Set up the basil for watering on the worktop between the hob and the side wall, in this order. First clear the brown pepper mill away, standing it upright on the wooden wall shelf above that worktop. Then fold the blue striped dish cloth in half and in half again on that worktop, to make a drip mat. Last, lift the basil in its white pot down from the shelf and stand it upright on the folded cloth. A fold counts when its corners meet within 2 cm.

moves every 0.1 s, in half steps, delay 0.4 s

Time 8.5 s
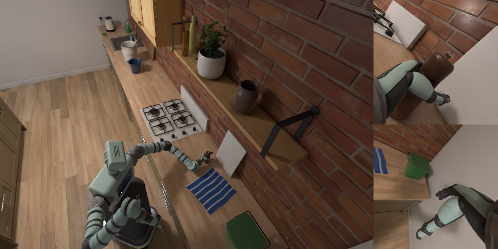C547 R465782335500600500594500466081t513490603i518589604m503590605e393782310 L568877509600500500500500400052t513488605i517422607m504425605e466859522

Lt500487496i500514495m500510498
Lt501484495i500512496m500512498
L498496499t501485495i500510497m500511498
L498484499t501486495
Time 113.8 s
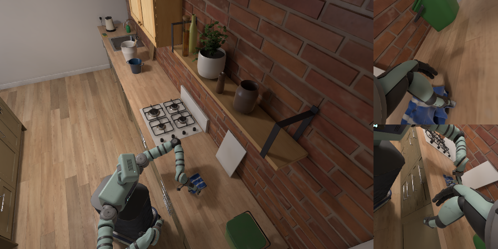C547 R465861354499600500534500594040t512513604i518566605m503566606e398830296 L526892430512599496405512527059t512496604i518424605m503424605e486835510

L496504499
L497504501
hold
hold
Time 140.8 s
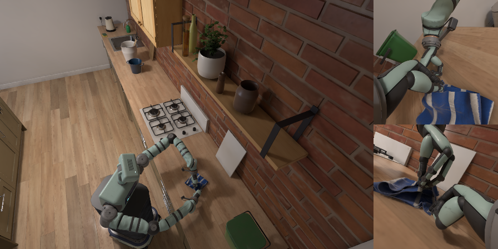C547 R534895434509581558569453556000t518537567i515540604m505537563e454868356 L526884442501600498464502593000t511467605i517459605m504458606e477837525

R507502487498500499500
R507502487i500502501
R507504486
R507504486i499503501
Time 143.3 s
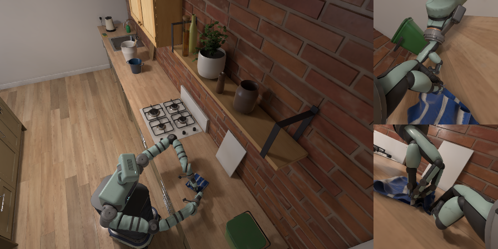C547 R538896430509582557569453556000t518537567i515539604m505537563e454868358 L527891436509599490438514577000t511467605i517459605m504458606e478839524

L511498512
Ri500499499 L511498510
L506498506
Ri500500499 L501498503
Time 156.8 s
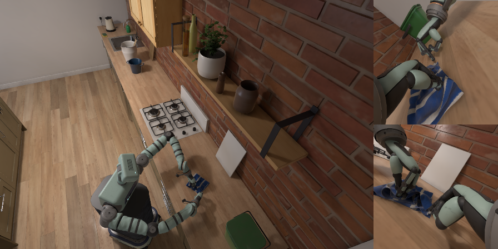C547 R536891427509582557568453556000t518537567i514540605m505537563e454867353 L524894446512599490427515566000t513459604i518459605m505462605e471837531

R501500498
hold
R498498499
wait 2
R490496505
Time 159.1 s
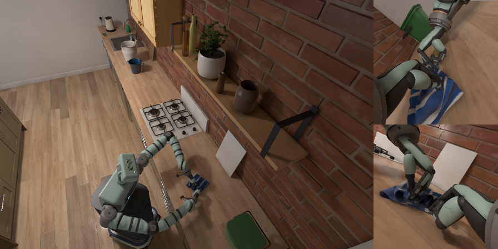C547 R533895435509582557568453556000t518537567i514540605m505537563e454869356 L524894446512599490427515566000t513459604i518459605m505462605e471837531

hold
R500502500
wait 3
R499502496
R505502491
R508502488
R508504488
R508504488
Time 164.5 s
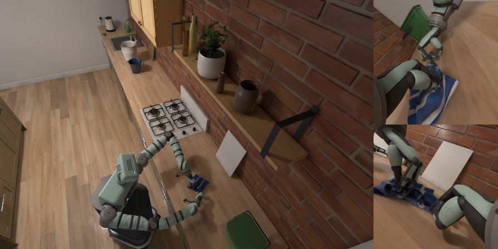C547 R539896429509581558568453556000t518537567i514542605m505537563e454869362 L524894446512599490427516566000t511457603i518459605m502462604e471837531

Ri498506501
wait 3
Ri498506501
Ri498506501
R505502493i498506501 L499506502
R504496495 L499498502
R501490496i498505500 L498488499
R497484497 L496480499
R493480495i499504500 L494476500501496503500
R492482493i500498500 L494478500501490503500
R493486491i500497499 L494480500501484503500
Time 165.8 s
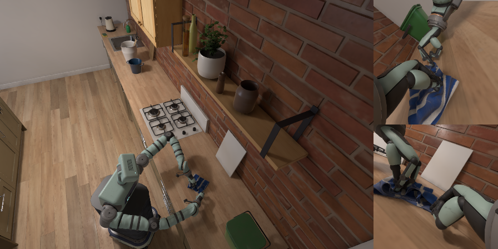C547 R540895429509582557568453556000t518537567i514544606m505537563e454869361 L524894446511599490427515566000t511457604i518459605m502463604e471837531

R495486490 L496482499501480503500
R496486486i500498499 L496482499503478503500t502506501i500499500m501495501
R496486486i500499500 L496482501504478506500t501506501i501499501
R496486486i500499500 L494480500502478505500t500506500i501499500
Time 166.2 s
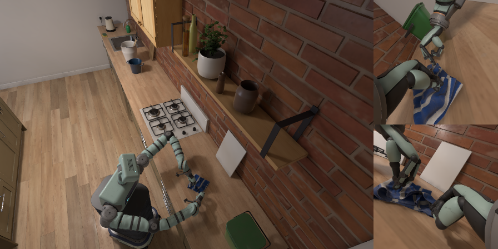C547 R540892428509582557568453556000t518537567i514543605m505537563e454868359 L524890446510599491423513562000t511457603i518459605m503463605e470836531

R496486486 L494482500502478505500
R496486486 L494482500502476505500t499505500i501500500
R496486486 L496482501502476505500t499504500m499497501
R496486486 L496480501503478503500t499502499i501499500m499498501
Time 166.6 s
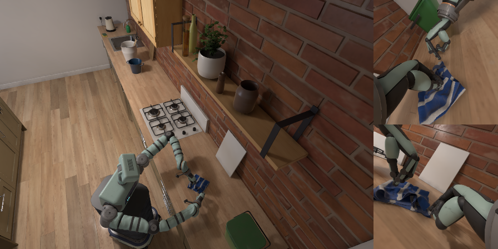C547 R540890425509582557568453556000t518537567i514541605m505537563e454867357 L523886447508600495413509549000t512458603i519457606m503461604e471834530

R496488486 L494482500503478503500t498501499
R496490488 L494484500503482503500
R494490492 L496486501503488503500
R496492494 L497492501501492503500t498501500
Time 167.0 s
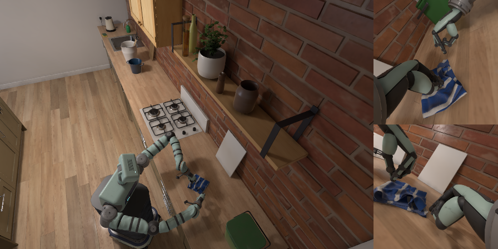C547 R540888422509582557568453556000t518537567i514540605m505537563e454866355 L523883447505600497406505533000t512460602i520458605m503461604e473832527

L498496499i501498501
Lm499497502
Lt497502500
hold
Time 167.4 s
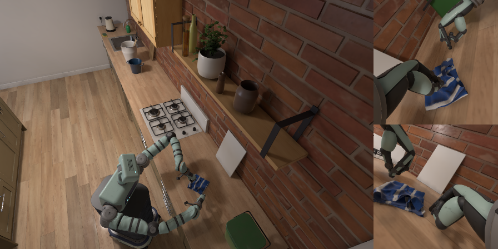C547 R540886420509582557568453556000t518537567i514540605m505537563e454865353 L522880448502600500402502521000t512460601i520460605m503461604e475831525

Li501499500
Lt497502500
R494496498
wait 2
R494496500
L497500497501504498500
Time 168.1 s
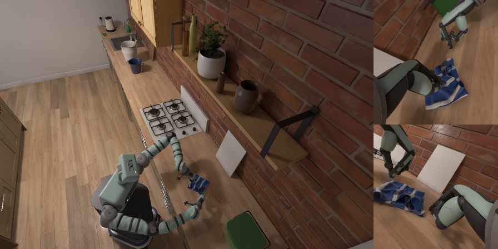C547 R540886420509582557568453556000t518537567i514540605m505537563e454865353 L522880448502600500402502520000t512461601i521459605m503461604e475831524

R493498502 L500502494499510497500
R490498505 L503506491497516497500
R487498506 L504512489498520495500
R487498506 L504514489498524493500
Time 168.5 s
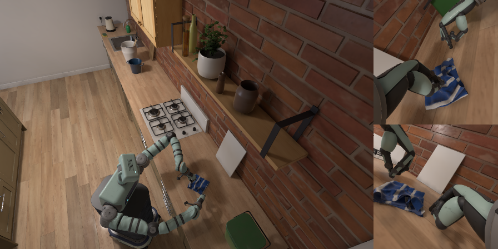C547 R540886420509582557568453556000t518537567i514540605m505537563e454865353 L522880448502600500402502520000t512461601i521460605m503461604e475831524

R487500506 L503514486496526492500
R487500508 L505514487496526492500t497502500
R489500507 L505514487498524495500i501497501
R490500505 L503514491498520495500
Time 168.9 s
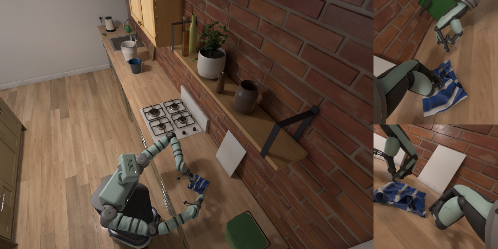C547 R539886421509582557568453556000t518537567i514540605m505537563e454865352 L523882446505600498405505531000t512461601i521460605m503461604e475832525

R492500506 L501514492498514495500
R490502509 L500514494499508497500e503502499
R487506512 L497516497
R488508511 L496516499
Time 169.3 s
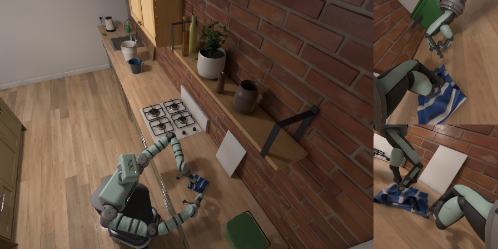C547 R537887423509582557568453556000t518537567i514540605m505537563e453866351 L525886443509599495413510549000t512461601i521460605m503461604e475835527

R490508509 L496518499
R492508512 L498518499i500499500
R492506510 L498516499t498500501i499502499m500500501
R494502506 L496508499t499491498i498508497m500504499
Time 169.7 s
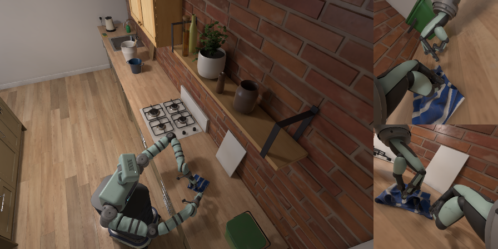C547 R536888425509582557568453556000t518537567i514540605m505537563e453867351 L525890442511599493417513555000t512461601i521458606m502461605e475836527

Lt501484496i496512495m501506498
Lt501482494i497511495m501507497
Lt502483494
Li502512495
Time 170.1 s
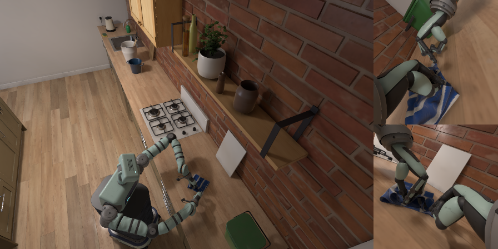C547 R535891428509582557568453556000t518537567i514540605m505537563e453868352 L526894442511599493417513555000t512461601i521459605m503461605e476838526

Li502512495
Lt505482492
R501496498 Lt505482492
Lt505483493i500513494m502508496
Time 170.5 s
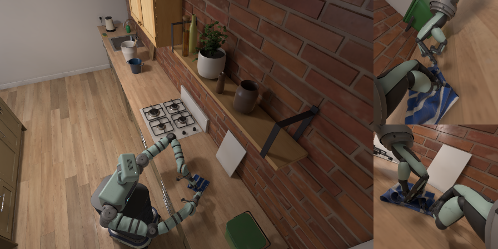C547 R534891428509582557568453556000t518537567i514540605m505537563e453868352 L525894442511599493417513555000t509459603i514461604m502460605e476838526

Lt505483493
hold
hold
hold
L496506499
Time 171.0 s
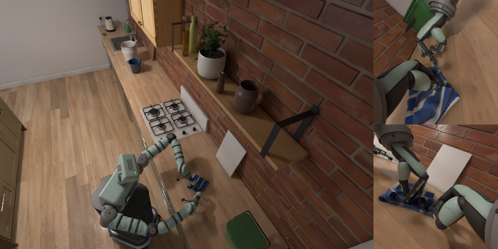C547 R535891428509582557568453556000t518537567i514540605m505537563e453868352 L525894442511599493417513555000t511458603i517461605m503460605e476838526

L496508499
L498510499
hold
R498498499
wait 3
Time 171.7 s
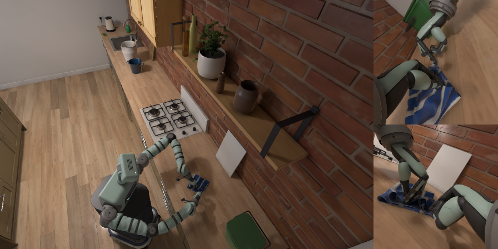C547 R535891428509582557568453556000t518537567i514540605m505537563e453868352 L525894442511599493417513555000t512458604i518461605m505461605e476838526

R497498508
R497500514e504494514
R497504514
R498508512
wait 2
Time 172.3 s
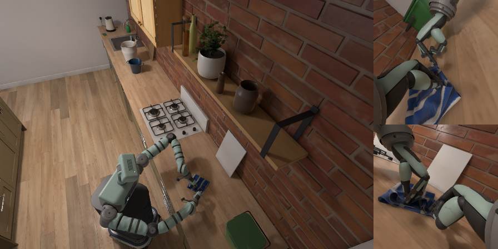C547 R535891429509582557568453556000t518537567i514540605m505537563e453868353 L525894442511599493417513555000t512458604i518461605m505461605e476838526

hold
R498500499
R497504501
R497506501
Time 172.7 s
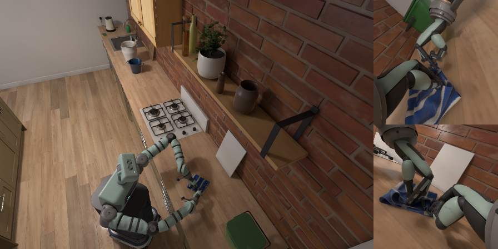C547 R535893431509582557568453556000t518537567i514540605m505537563e453868355 L525894442511599493417513555000t512458604i518461605m505461605e476838526

R496506499
hold
R498500499
R498498499
hold
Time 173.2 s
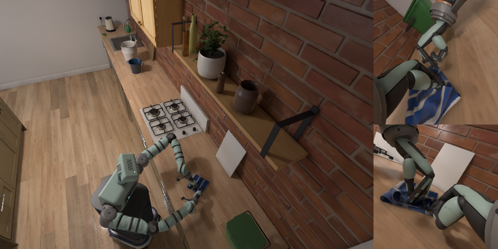C547 R535894432509582557568453556000t518537567i514540605m505537563e453869355 L525894442511599493417513555000t512458604i518461605m505461605e476838526

hold
R498500499
R498502499
hold
R498500499
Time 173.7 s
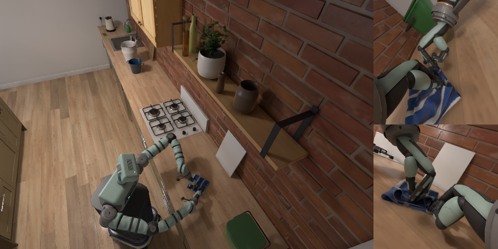C547 R534895432509582557568453556000t518537567i514540605m505537563e453869355 L525894442511599493417513555000t512458604i518461605m505461605e476838526

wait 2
Ri500501500
R503500497
R508500494
R508500494
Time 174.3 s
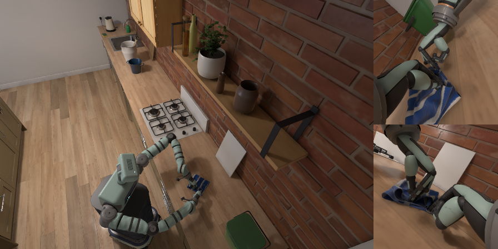C547 R534895432509582557568453556000t518537567i514540605m505537563e453870355 L525894442511599493417513555000t512458604i518461605m505461605e476838526

R509500493
R509502493
R508502494
R506500494
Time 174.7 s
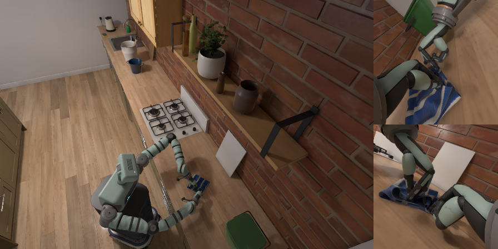C547 R536895431509582557568453556000t518537567i515538604m505537563e453870357 L525894442511599493417513555000t512458604i518461605m505461605e476838526

hold
Ri499503501
hold
hold
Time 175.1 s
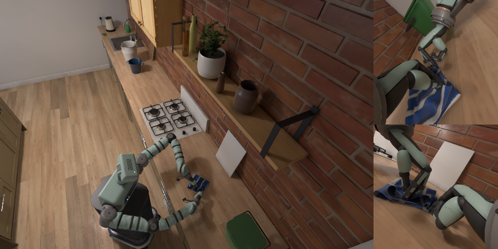C547 R537895431509582557568453556000t518537567i515538604m505537563e454870359 L525894442511599493417513555000t512458604i518461605m505461605e476838526

R504502495i499503501
R509500493i499504501
R512502491
R513502494
R512502491i499504501
R512502491
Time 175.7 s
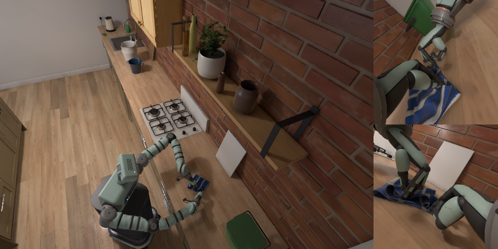C547 R538895430509582557568453556000t518537567i515539604m505537563e454870360 L525894442511599493417513555000t512458604i518461605m505461605e476838526

R512504491
R511504493i499505501
R512504491
R507504492
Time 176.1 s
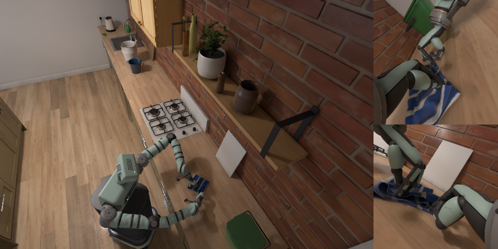C547 R541895429509581557568453556000t518537567i515539604m505537563e454868366 L525894442511599493417513555000t512458604i518461605m505461605e476838526

Ri499506502
hold
Ri499507501 L498512499
Ri499504501
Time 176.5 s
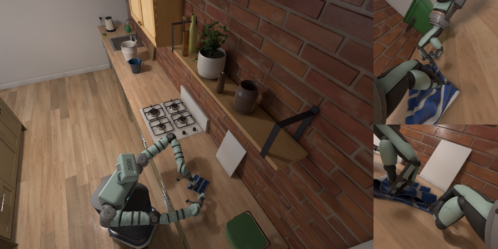C547 R544895427509581558568453556000t518537567i515539604m505537563e455863375 L525894442511599493417513555000t512458604i518461605m505461605e476838526

Ri499503500
L498510499
Ri499503500
R499496496i499503500e501504490 L498502499
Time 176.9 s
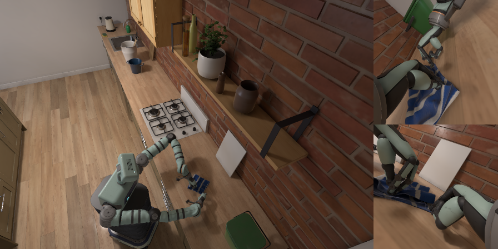C547 R544895427509581557568453556000t518537567i514542605m505537563e455863375 L525894442511599493417513555000t512458604i518461605m505461605e476838526

R498488495i499503500e501506479 L498492499
R496482494i499503500e501506473 L498484499
R491478495501502498500i499503500 L494476500500498500500
R490478492501506498500i500502500 L490474503499492502500
R491480488501508498500i500501500 L492474506501488503500
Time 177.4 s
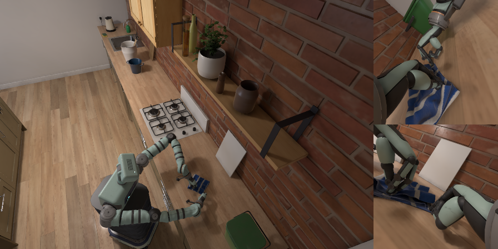C547 R544895427509582557568453556000t518537567i514541605m505537563e455863375 L526894442511599493417513555000t512458604i518461605m505460605e476838526

R495484485501510496500 L491476507502482505500
R497486484502514494500 L490476509502478505500t500505501i499498501m498498500
R498486482501516496500i500501501 L490474509502476505500
R495484483503514497500 L490474509504476506500
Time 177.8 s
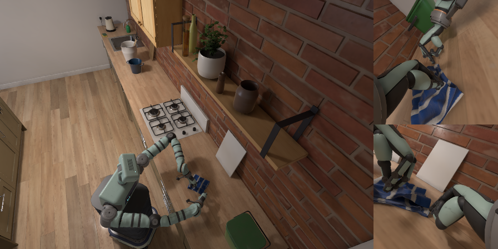C547 R544892426511582557569453554000t518537567i515540604m505537563e455865366 L525890443510599493415512551000t512458604i518461605m505461605e475836527

R495484485502514494500 L490474511504476508500t501504501
R496486486502514494500 L490476511502478507500t501504500i501500500
R496488488503510497500 L493480508503482503500i501499500m500499500
R494492492503506499500 L494484504503488503500t500504500
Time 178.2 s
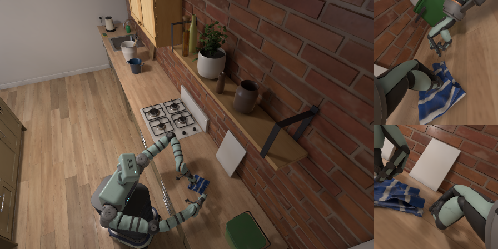C547 R545889423520581556573450546000t518537567i515539604m505537563e454865356 L523885445507600496407508536000t511458603i518459605m503459605e475834526

R496494494 L496490501501494503500t500502500i501500500
L496496499500498500500m499500500
Lt499502500
hold
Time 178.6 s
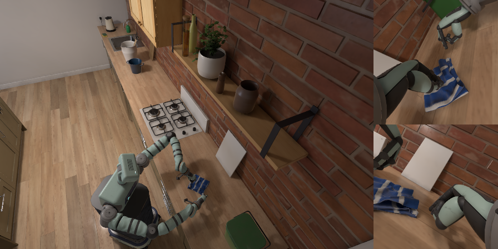C547 R545887420527579555576447539000t518537567i515540604m505537563e453863349 L522881447503600499403503522000t511459602i519459605m503459605e475831525

Lm500499501
Li501499501
Lt499502500
R494496500 Lt499503500
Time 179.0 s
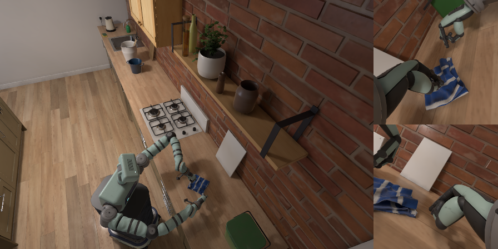C547 R545887419527579555576447538000t518537567i515540604m505537563e453862348 L522880448502600499402502521000t511459602i520460605m502459605e475830525

hold
R494494498498502499500
Lt498502500
R496496499500500500500 Li501497501
R497498503 L500498506500504500500
R495500509 L507498517500508500500
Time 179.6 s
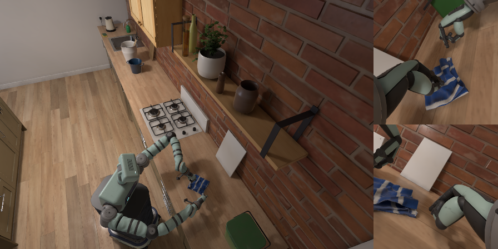C547 R545887420527579555576447538000t518537567i515540604m505537563e453862348 L522880448502600499402502521000t511460601i520460605m503460605e475830525

R496500518499502502500 L512500532500514500500
R497500527497502503500 L517502547502520501500
R498500531496502505500 L521502554501524503500
R498500531496502505500 L521502554501524503500
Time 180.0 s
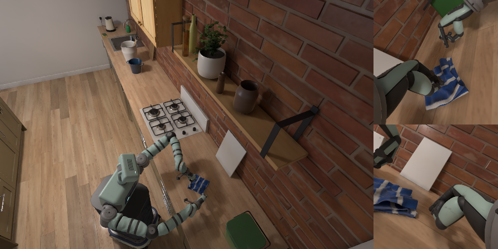C547 R545887420528579554576447538000t518537567i515540604m505537563e453862348 L522880448502600499402502522000t511460601i520460605m503460605e474831525

R498502525497502503500 L518506545502520501500
R496506518499502502500 L511512529502516501500
R494512511499502502500 L505516517
R494516504 L502520507500504500500
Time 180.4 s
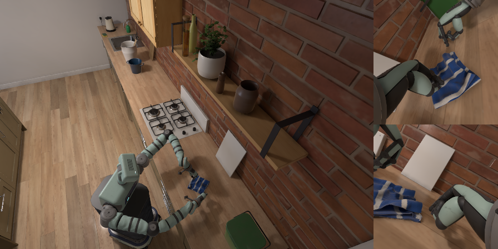C547 R546888425526581553578450538000t518537567i515540604m505537563e455859353 L526881458501600499406501535000t511460601i520459605m503460605e468831532

R493516502 L499522502
R493516502 L496522499m499498501
R493512502 L497516497
Lt498502500
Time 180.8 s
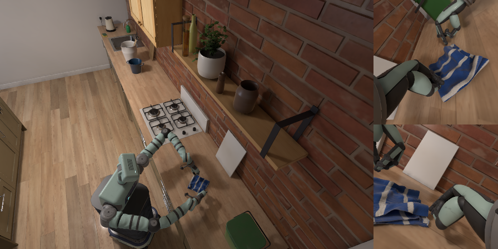C547 R546890429525582551579452538000t518537567i515540604m505537563e455859358 L529884465500600500411500546000t511460601i521459605m503460605e464832535

hold
hold
hold
hold
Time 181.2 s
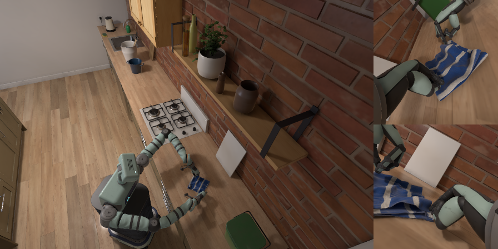C547 R546894430525582551579453538000t518537567i515540604m505537563e455862359 L530890465500600500412500547000t511460601i521459605m502459605e465833535

hold
Lm500499500
hold
Lt498501501
hold
Lm501500500
R494502500 Li500499500
R493508502 Li499500500
R495510502 Lt498501500
R496510501 Li500499500
hold
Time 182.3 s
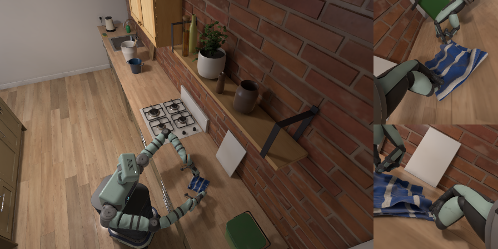C547 R546894430525582551579453538000t518537567i515540604m505537563e455862359 L530890465500600500412500547000t511460601i521459605m502458605e465833535

hold
hold
Ri499499500 L498506499
L496514499
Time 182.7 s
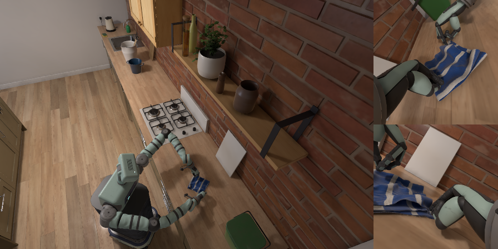C547 R545895430525582551579452537000t518537567i515541605m505537563e455863360 L529889465500600500412500547000t511461601i520459605m503458605e465833535

Ri500499499 L494514498
L496514499m499500500
R497506501 L498508499t499495500i500503499m500505500
R496506501i499501500 Lt501487497i499508497m501508498
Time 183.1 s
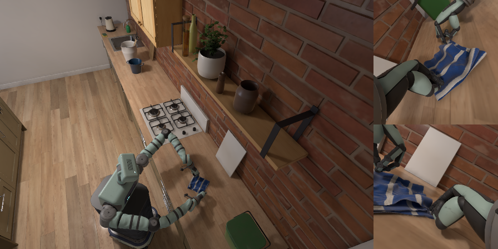C547 R545895431525582551579452537000t518537567i514541605m505537563e455863360 L529891465500600500412500547000t511461601i520460605m503458605e465834535

Ri499501500 Lt502482494i498511495m502509497
Lt502482493
Lt502484493m502509495
Ri499501500 L498498499t504483493i501511495
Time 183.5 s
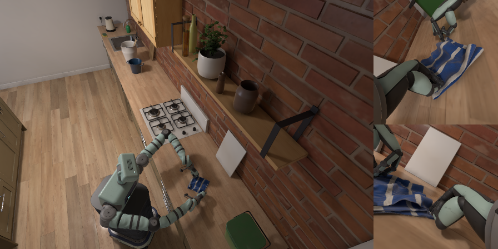C547 R546895431525582551579452537000t518537567i515539604m505537563e455863360 L529894465500600500412500547000t511460602i520461605m502459606e465834535

hold
L498500499
L498502499t506482493i501510495
Ri499502501 Lt506482493i500511495
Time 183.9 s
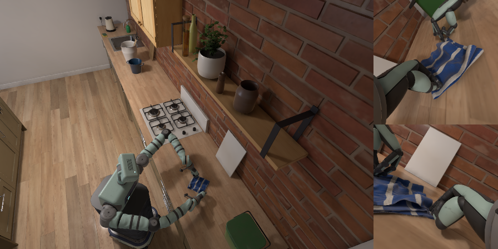C547 R546895431525582551579452537000t518537567i515540604m505537563e455863360 L528894465500600500412500547000t508459603i515463604m503457608e465834535

L500500500
L502500505
Ri499500500 L503502510t505482492
L504500512
Ri500499500 L504500512
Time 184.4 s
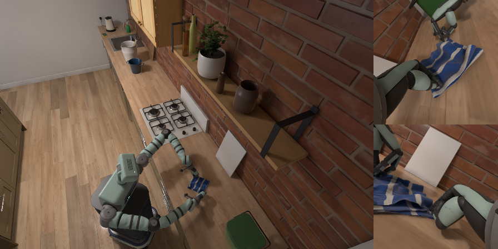C547 R545895431525582551579452537000t518537567i514540605m505537563e455863360 L528894465500600500412500547000t510458604i517462604m504457607e465834535

R497508501 L504502512
L504500512
L504500512
L503502510
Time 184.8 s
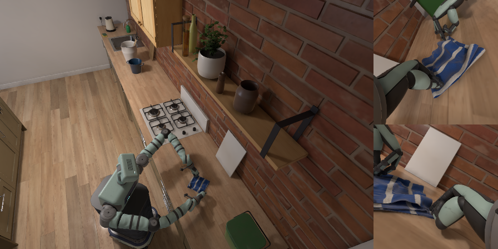C547 R545895430525582551579452537000t518537567i514541605m505537563e455863360 L529894468500600500412500547000t511458604i518463604m504458607e464834536

L500502506
Ri500498499
hold
hold
